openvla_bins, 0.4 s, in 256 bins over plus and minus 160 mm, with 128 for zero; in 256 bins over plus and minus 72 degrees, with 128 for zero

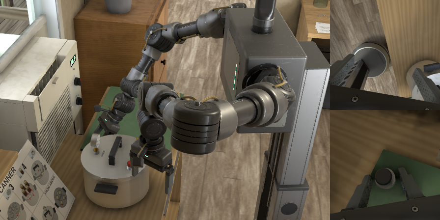R -295 134 2098, -59 78 19, -44 -51 74, 51. L -39 202 1413, -2 82 57, -80 -35 48, 110. Base. Camera 1334, 2 -83 -56

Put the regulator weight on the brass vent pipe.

128 125 126 128 128 128 54 128 128 128 128 128 128 255 128 128 128
